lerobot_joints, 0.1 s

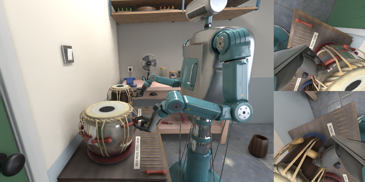R joints 0 10 3 109 25 -64 154, 496 -250 185, 91 38 -16, -12 -13 -98, 10, tips 15 29 124, 15 64 125, 6 45 63. L joints -4 13 10 114 36 -68 148, 469 275 204, 89 -44 -13, 10 -9 99, 1, tips 15 -35 124, 16 -58 126, 6 -44 64. Torso joints 426. Base. Camera 449 854 526, 1 -96 -27, -100 -1 -3
{"right_j1.pos": -0.4, "right_j2.pos": 10.2, "right_j3.pos": 2.9, "right_j4.pos": 109.0, "right_j5.pos": 25.0, "right_j6.pos": -64.0, "right_j7.pos": 154.1, "right_grip.pos": 10, "right_thumb_x.pos": 15.2, "right_thumb_y.pos": 29.4, "right_thumb_z.pos": 123.9, "right_index_x.pos": 15.1, "right_index_y.pos": 63.7, "right_index_z.pos": 125.2, "right_middle_x.pos": 6.5, "right_middle_y.pos": 44.5, "right_middle_z.pos": 63.1, "left_j1.pos": -4.5, "left_j2.pos": 13.4, "left_j3.pos": 9.6, "left_j4.pos": 114.0, "left_j5.pos": 36.3, "left_j6.pos": -67.9, "left_j7.pos": 148.1, "left_grip.pos": 1, "left_thumb_x.pos": 15.1, "left_thumb_y.pos": -35.2, "left_thumb_z.pos": 124.1, "left_index_x.pos": 15.8, "left_index_y.pos": -58.2, "left_index_z.pos": 125.6, "left_middle_x.pos": 6.4, "left_middle_y.pos": -44.3, "left_middle_z.pos": 63.8, "t1.pos": 425.8, "forward.pos": 0.0, "left.pos": 0.0, "turn_left.pos": 0.0}

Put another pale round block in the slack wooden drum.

{"right_j1.pos": 1.7, "right_j2.pos": 11.4, "right_j3.pos": 3.7, "right_j4.pos": 106.2, "right_j5.pos": 26.8, "right_j6.pos": -63.7, "right_j7.pos": 153.0, "right_grip.pos": 0, "right_thumb_x.pos": 16.1, "right_thumb_y.pos": 44.6, "right_thumb_z.pos": 119.3, "right_index_x.pos": 17.0, "right_index_y.pos": 49.0, "right_index_z.pos": 120.5, "right_middle_x.pos": 6.5, "right_middle_y.pos": 44.6, "right_middle_z.pos": 63.1, "left_j1.pos": -0.8, "left_j2.pos": 15.2, "left_j3.pos": 10.4, "left_j4.pos": 109.1, "left_j5.pos": 38.5, "left_j6.pos": -67.7, "left_j7.pos": 146.4, "left_grip.pos": 0, "left_thumb_x.pos": 15.5, "left_thumb_y.pos": -43.0, "left_thumb_z.pos": 121.6, "left_index_x.pos": 17.1, "left_index_y.pos": -51.0, "left_index_z.pos": 122.6, "left_middle_x.pos": 6.3, "left_middle_y.pos": -44.2, "left_middle_z.pos": 63.6, "t1.pos": 425.9, "forward.pos": 0.0, "left.pos": 0.0, "turn_left.pos": 0.0}
